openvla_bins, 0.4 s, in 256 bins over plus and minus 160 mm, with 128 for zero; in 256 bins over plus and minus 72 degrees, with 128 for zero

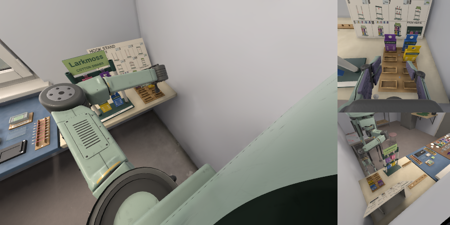R -149 -203 756, -44 -8 90, 82 -44 36, 63. Base. Camera 591, 0 -63 -77

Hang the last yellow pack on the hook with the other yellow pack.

158 108 174 127 129 129 134 128 128 128
